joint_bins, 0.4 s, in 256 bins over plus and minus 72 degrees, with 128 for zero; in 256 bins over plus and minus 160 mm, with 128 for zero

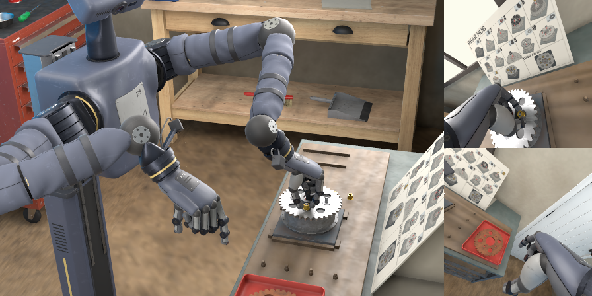R joints 119 81 -101 127 77 -76 48, 460 -323 1102, 0 0 -100, 100 0 0, 56, tips 15 -1 125, 15 95 126, 6 44 74, -10 40 65, -22 39 59. L joints 107 12 -116 99 69 -83 121, 551 40 966, 0 0 -100, -85 -52 0, 4, tips 15 -32 124, 16 -60 126, 6 -43 74, -10 -40 66, -22 -39 59. Torso joints 698. Base. Camera 939 -1207 1826, -38 79 -48, 91 42 -4

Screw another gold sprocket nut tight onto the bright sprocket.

128 128 128 128 128 128 128 149 128 128 128 128 128 128 128 128 128 128 128 128 128 128 128 129 131 128 132 124 133 121 0 130 115 123 131 142 122 128 128 126 128 128 127 129 128 126 128 128 128 128
